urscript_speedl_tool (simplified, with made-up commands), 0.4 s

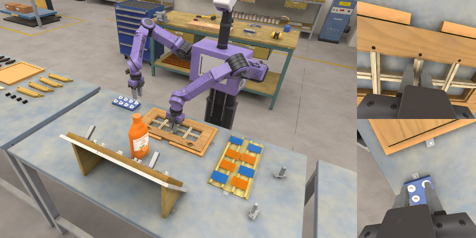R -229 757 1209, 0 100 0, -58 0 -81, 35. L 4 838 988, -8 100 3, -89 -9 45, 15. Base. Camera 865, 2 61 79, 100 -4 0

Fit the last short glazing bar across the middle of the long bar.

right: speedl(in_tool([0.000, 0.000, 0.000, 0.00, 0.00, 0.00]), a=5)
right: rq_move(161)
left: speedl(in_tool([0.001, 0.009, 0.007, 0.36, -0.02, -0.01]), a=5)
left: rq_move(254)
set_base([0.000, 0.000, 0.000])
